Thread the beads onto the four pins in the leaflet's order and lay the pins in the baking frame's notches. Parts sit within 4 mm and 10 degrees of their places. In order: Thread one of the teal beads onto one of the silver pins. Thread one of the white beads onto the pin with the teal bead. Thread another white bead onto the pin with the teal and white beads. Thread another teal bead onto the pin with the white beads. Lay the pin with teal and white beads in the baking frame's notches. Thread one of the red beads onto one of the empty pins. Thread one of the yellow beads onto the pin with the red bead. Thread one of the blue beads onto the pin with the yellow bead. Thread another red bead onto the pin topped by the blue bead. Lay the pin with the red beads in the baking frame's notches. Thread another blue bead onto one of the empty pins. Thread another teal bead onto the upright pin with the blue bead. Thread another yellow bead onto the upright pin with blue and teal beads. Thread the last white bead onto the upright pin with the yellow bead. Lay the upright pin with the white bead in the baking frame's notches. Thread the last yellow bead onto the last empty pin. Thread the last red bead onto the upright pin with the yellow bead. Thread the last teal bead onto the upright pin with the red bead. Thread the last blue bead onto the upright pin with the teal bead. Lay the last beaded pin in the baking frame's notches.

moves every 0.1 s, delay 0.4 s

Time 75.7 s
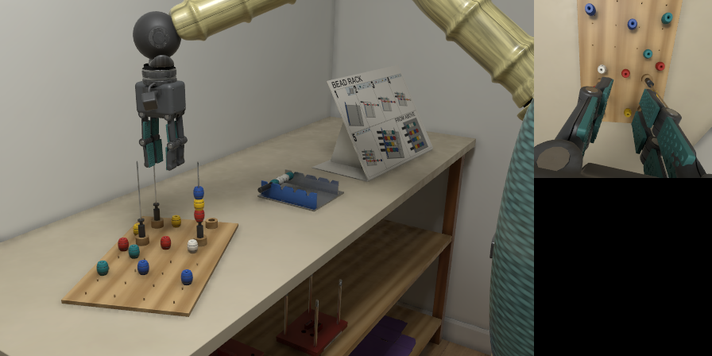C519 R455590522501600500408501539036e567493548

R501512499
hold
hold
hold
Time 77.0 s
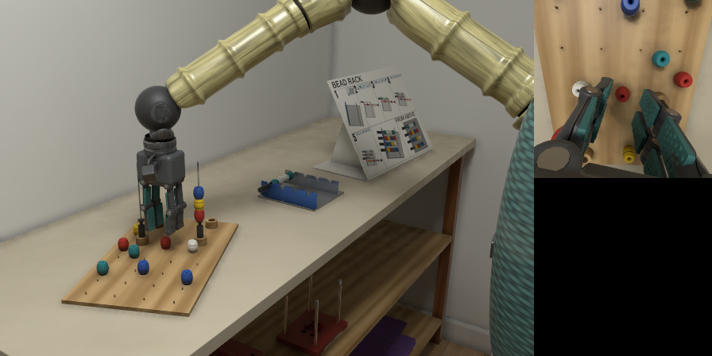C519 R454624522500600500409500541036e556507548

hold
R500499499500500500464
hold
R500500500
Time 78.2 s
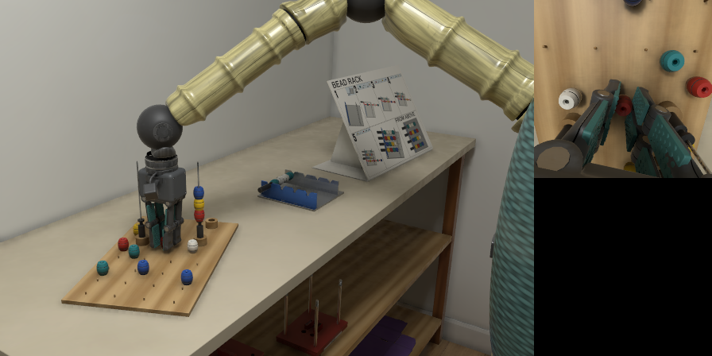C519 R454630522500600500409500542018e554510548

R500447500e515480498
R500447500e514481496
R502448500500499499500e515481497
R511455503500497500500e520480503
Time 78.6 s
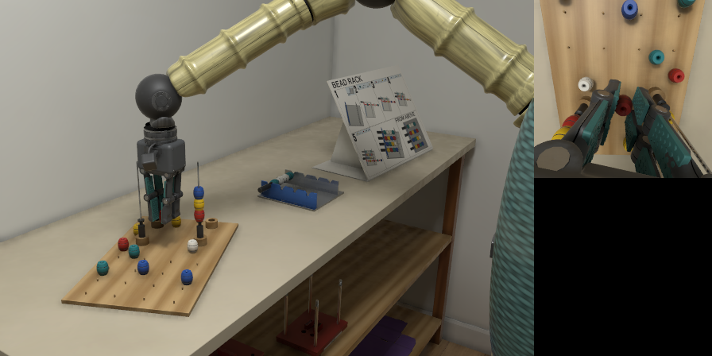C519 R454613522499600500409500542018e558503548

R522464507500494500500e526480510
R533472510500491500500e533480517
R538479511500490499500e535482520
R533487509500491499500e529488517
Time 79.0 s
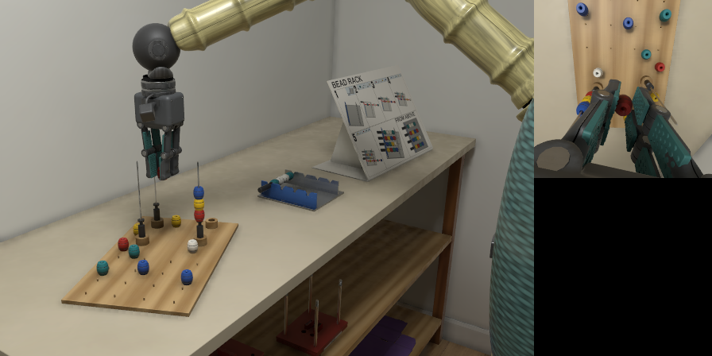C519 R455590522500600500409500541018e565494547

R522492507500494499500e520493512
R510497503500497499500
R503499501
hold
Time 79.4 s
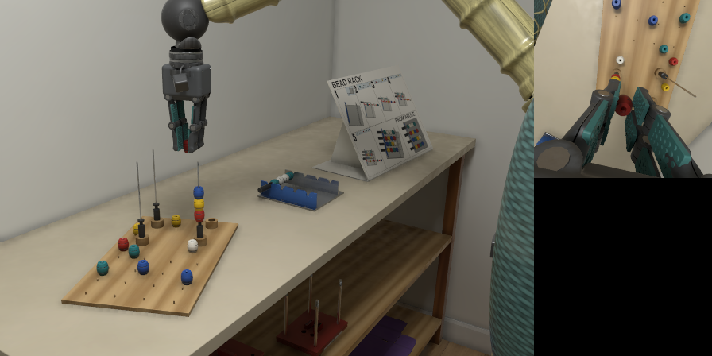C519 R469579526499600500404499529018e579485553

hold
R496509499
R493518499
R494521499
R498518500e494507503
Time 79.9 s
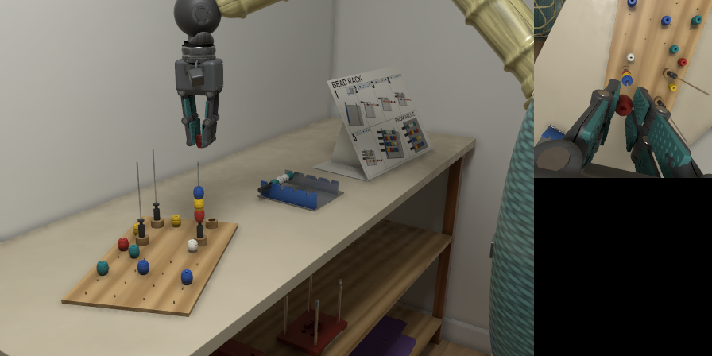C519 R473578528500600500403500525018e584483557

R501522500e494508505
R500529499e491510504
R499531499e491510502
R499525499500500500514e493508502
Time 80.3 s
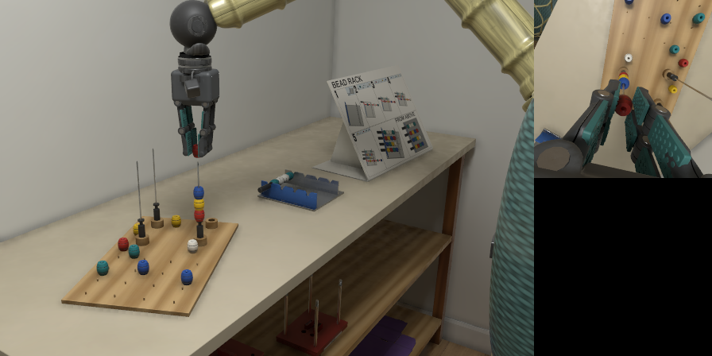C519 R471584528500600500403500525018e581485556

R501513500
hold
hold
hold
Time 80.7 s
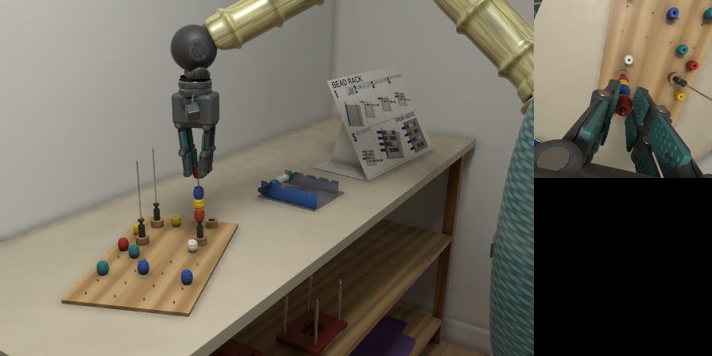C519 R471595528500600500403500525018e577490557

hold
Re500504505
Re501512515
Re501518522
Re501521524
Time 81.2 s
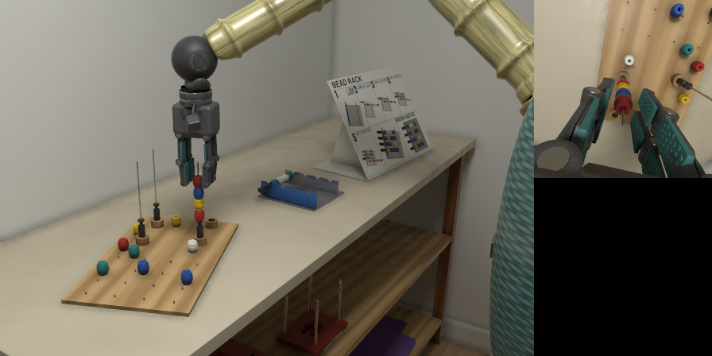C519 R471599528500600500403500525032e576491558

Re500522524
R500498500501500500500e500519519
R500490500503500500500e500506506
R500484498506500499500
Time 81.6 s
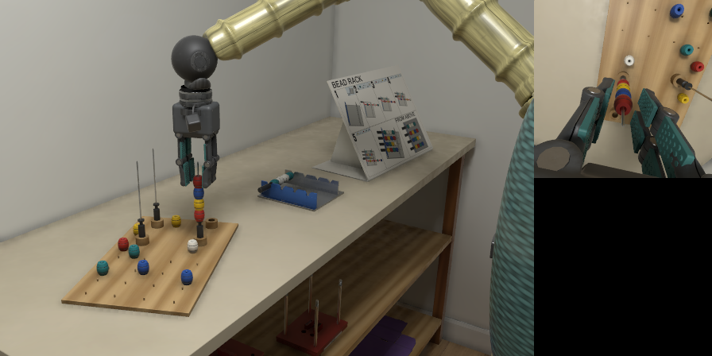C519 R471599528500600500403500525032e577495563

R500483496513500497500
R500489495520500494500
R499493494524500493500e478478446
R499494494525500493500e477483444
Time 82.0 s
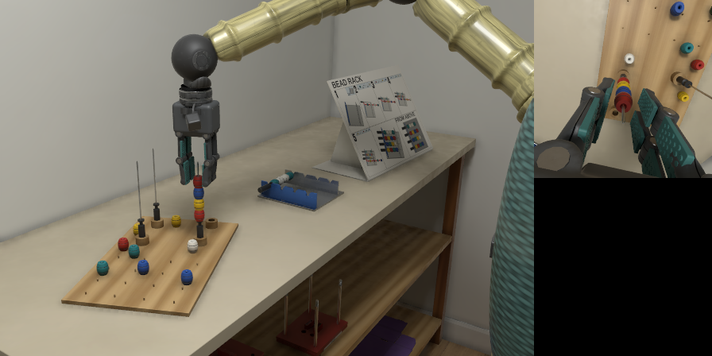C519 R471597528500600502403500525032e577502570

R500493495526500494500e477486442
R500493495526500494500e478490441
R500493495526500493500e478494441
R500494495526500493500e478499441
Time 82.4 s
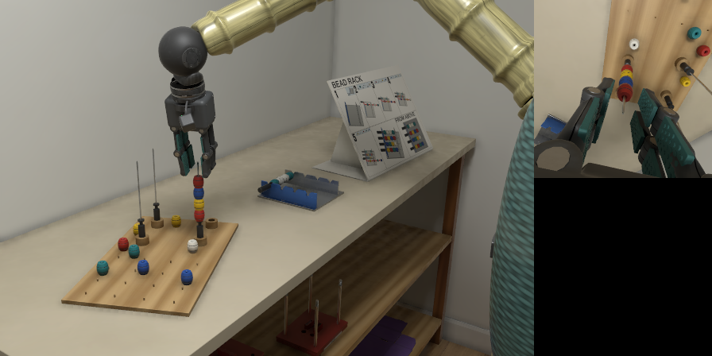C519 R471592526507596527403500525032e571493554

R500493495526500493500e479505448
R500493495526500493500e479510454
R500493495525500494500e480511453
R499494495523500494500e483512456
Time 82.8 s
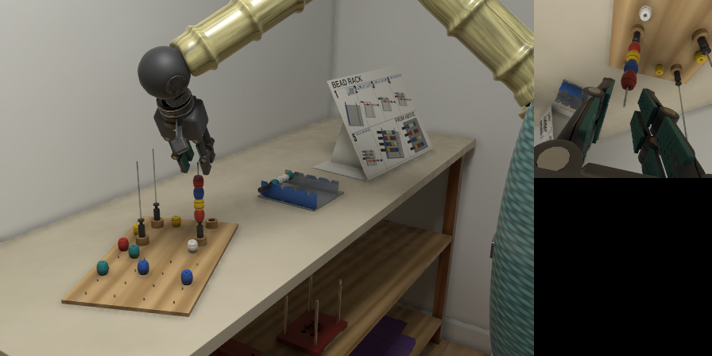C519 R471589524515579560403500525032e562488530

R500494495519500495500e486514474
R500496497513500497500e489513494
R500499500507500498500e494508501
hold
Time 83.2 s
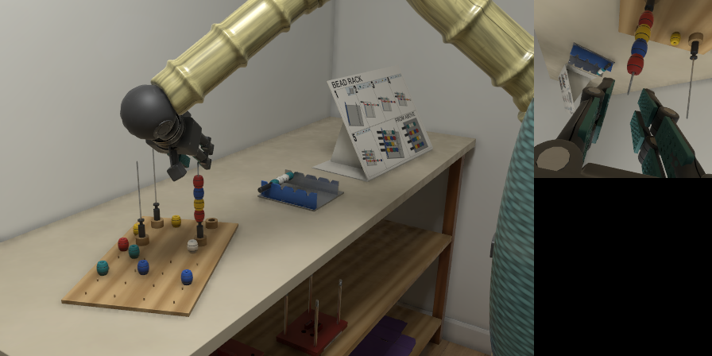C519 R471586523521550584403500525032e554491509

hold
hold
R500505508500500500494
R500511515
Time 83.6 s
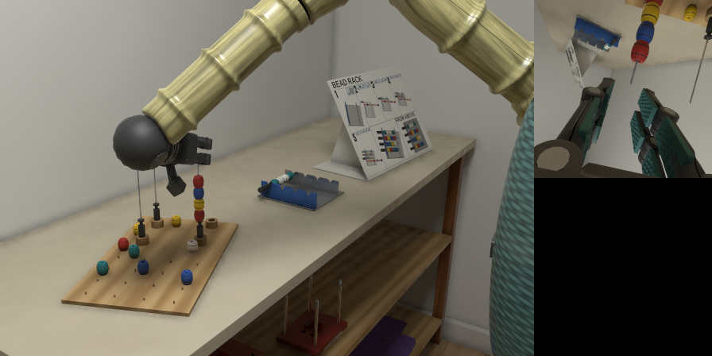C519 R470584521523531592403500525032e549496503

R501511516
R502507513
R502503507
hold
